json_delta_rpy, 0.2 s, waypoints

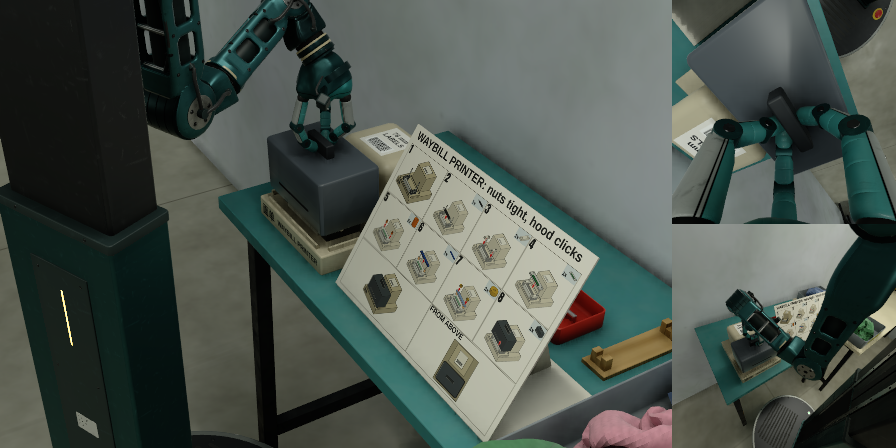R 347 -76 186, 2 -1 -100, -10 100 -1, 7, tips 0 -6 148, 20 12 151, -5 3 151. Base. Camera -841 -956 994, 68 49 -55, 59 -81 0

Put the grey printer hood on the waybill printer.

{"arm": {"position": {"x": 4.0, "y": -2.1, "z": -14.0}, "rotation": {"roll": 0.8, "pitch": 1.9, "yaw": 0.1}, "grip": 0.15, "thumb": {"thumb_x": 0.0, "thumb_y": 19.8, "thumb_z": -13.4}, "index": {"index_x": -33.7, "index_y": -19.8, "index_z": -23.7}, "middle": {"middle_x": 31.1, "middle_y": -17.7, "middle_z": -29.5}}, "base": {"forward": 0.1, "left": 0.0, "turn_left": 0.0}}
